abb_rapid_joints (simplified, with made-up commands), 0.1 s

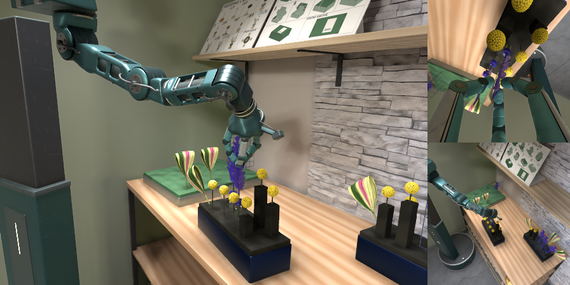R joints 94 63 36 47 -90 130, 154 -562 271, 24 26 -94, -83 55 -6, 13, tips 0 -17 152, 11 6 151, -12 7 151. Torso joints 826. Base. Camera -569 -897 489, 85 49 -21, 50 -86 1
MoveAbsJ [93.9,63.2,35.6,46.6,-90.2,130.2], v10, fine, tool0;
g_MoveTo 12.8;
Set_thumb [0.0,-17.4,151.8];
Set_index [11.1,6.4,151.2];
Set_middle [-12.1,7.0,151.2];
Set_torso [826.0];
Set_base [0.0,0.0,0.0];

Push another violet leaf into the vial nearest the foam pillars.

MoveAbsJ [93.9,63.7,37.8,46.6,-91.9,132.1], v100, fine, tool0;
g_MoveTo 32.1;
Set_thumb [0.0,-24.4,151.8];
Set_index [21.1,12.1,152.5];
Set_middle [-21.6,12.4,152.8];
Set_base [-0.1,0.0,0.0];
